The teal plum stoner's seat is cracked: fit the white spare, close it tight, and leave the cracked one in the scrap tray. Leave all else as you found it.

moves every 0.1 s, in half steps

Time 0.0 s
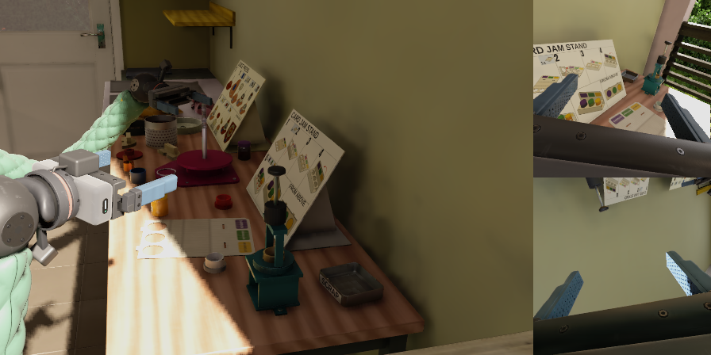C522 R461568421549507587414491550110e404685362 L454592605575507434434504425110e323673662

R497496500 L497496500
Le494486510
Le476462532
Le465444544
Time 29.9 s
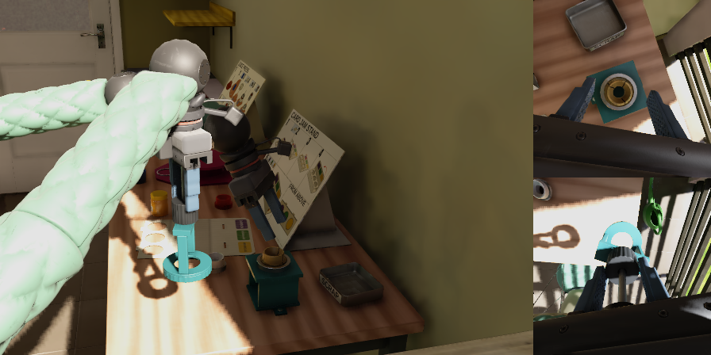C522 R471594448500600500555500417042e423588344 L510623484545588487471500404069e409581593

L497500497498500499497
hold
L497496500500500500500
hold
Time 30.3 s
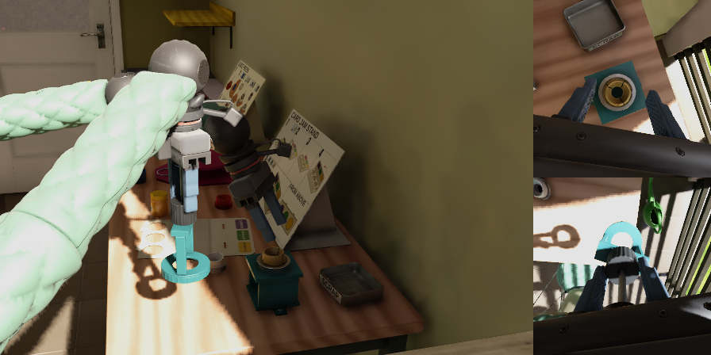C522 R471594448500600500555500416042e422588344 L510623483545588487471500404066e410582593

hold
hold
hold
hold
L497506503
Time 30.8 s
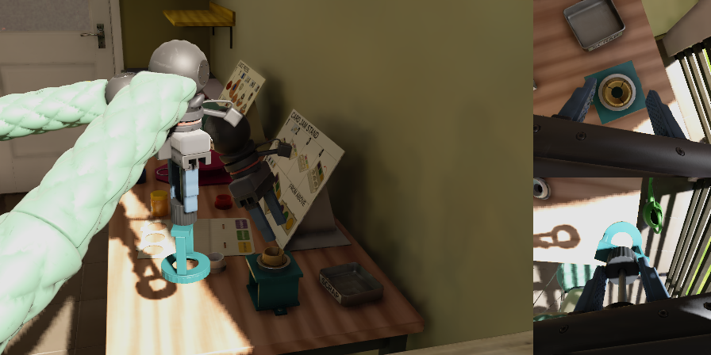C522 R471594448500600500555500416042e422588344 L510623484545588487471500404066e410581593

L497520503500500500497
L497536503
L499546502
L499546502500500500495
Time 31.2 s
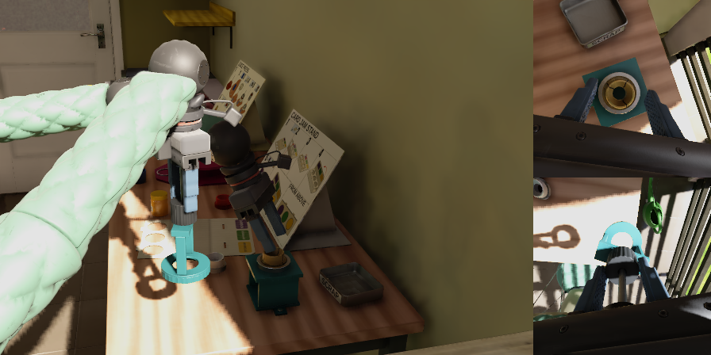C522 R471594448500600500555500416042e422588344 L510631484545588487471500404063e410586593

L497536500
L496522502
L496508502
hold
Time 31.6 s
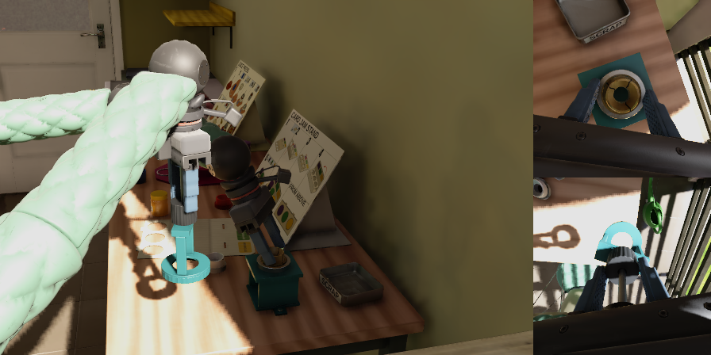C522 R471594448500600500555500416042e422588344 L510637484545588487471500404058e410589594

L497498500
L497498500500500500479
hold
hold
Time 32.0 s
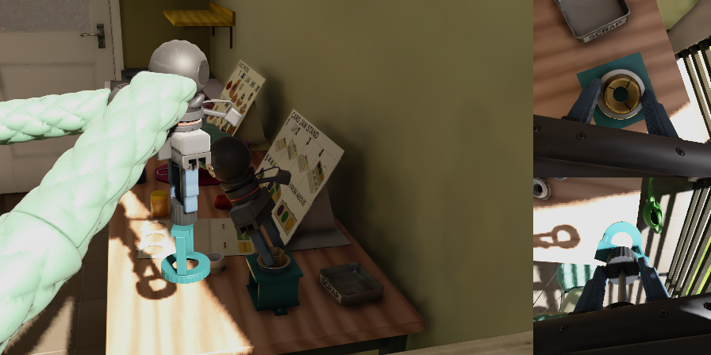C522 R471594448500600500555500416042e422588344 L510637484545588487471500404043e410589594

hold
L499496502500500500492
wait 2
L496496502
hold
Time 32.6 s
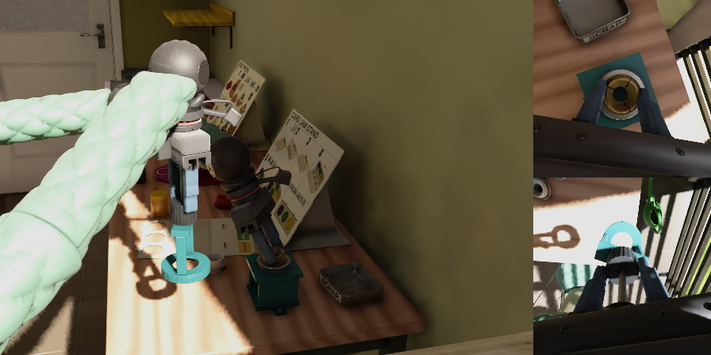C522 R471594448500600500555500416042e422588344 L510637484545588487471500404041e410589594

hold
L496490502
L497482500
L499470502
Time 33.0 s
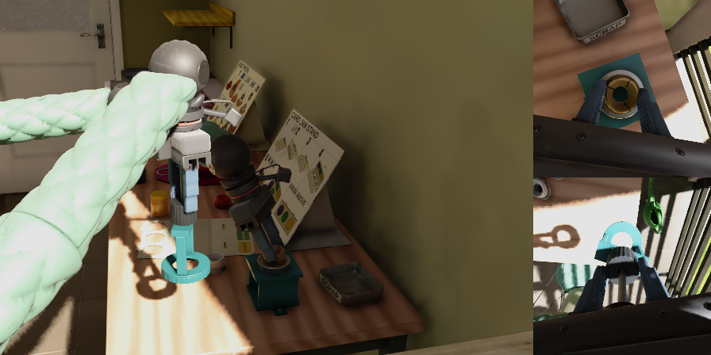C522 R471594448500600500555500416042e422588344 L510635484545588487471500404041e410588594

L502464501
L515464504498496499500
L530472507498494499500
L552486513500490500500
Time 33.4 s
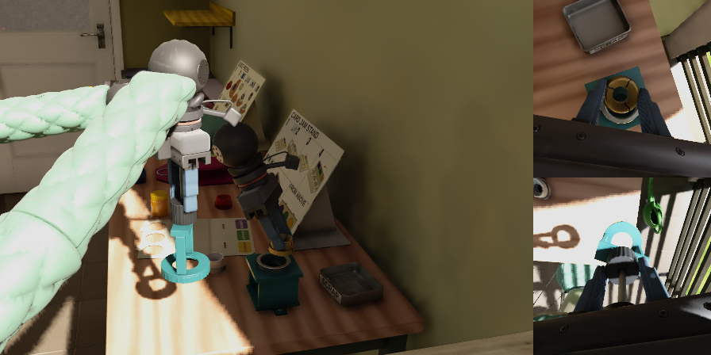C522 R471594448500600500555500416042e422588344 L516629485545588488474500403041e411586591

L570500517500486500500
L583512520501484498500
L588518522500484497500
L588526522500484497500
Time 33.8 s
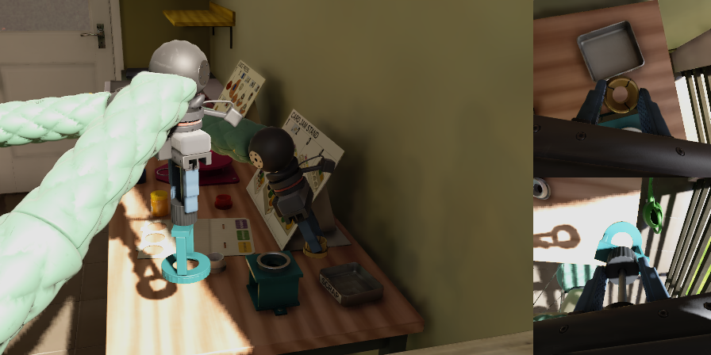C522 R471594448500600500555500416042e422588344 L534633489546589493485500401041e414588580

L583532523500484497500
L571534518501484498500
L555534515501486498500
L536524510
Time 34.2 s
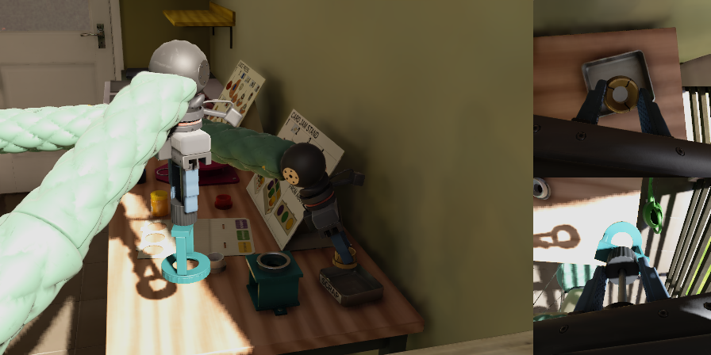C522 R471594448500600500555500416042e422588344 L549641492547589498496500400041e416593565

L519514508500494497500
L506504505
hold
hold
hold
